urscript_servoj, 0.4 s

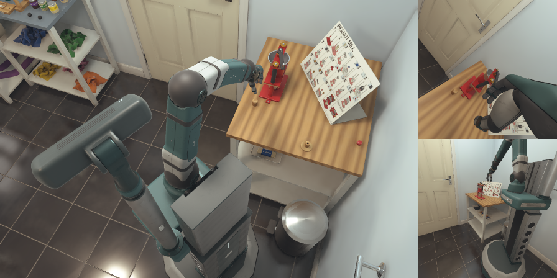R joints 78 10 120 11 -20, 164 -495 1083, -19 -9 -98, 46 -89 0, 40, tips 15 19 124, 23 74 125, 6 75 126. Torso joints 679. Base. Camera -365 204 2125, 40 -32 -86, -69 -72 -6
servoj([1.3659, 0.1713, 2.1007, 0.1979, -0.3417])
rq_move(149)
set_thumb([0.015, 0.019, 0.124])
set_index([0.023, 0.074, 0.125])
set_middle([0.006, 0.075, 0.126])
set_torso([0.679])
set_base([0.000, 0.000, 0.0000])

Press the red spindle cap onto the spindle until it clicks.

servoj([1.3614, 0.1728, 2.0995, 0.1979, -0.3395])
rq_move(148)
set_thumb([0.016, 0.019, 0.124])
set_index([0.023, 0.075, 0.125])
set_base([-0.060, 0.000, 0.0005])
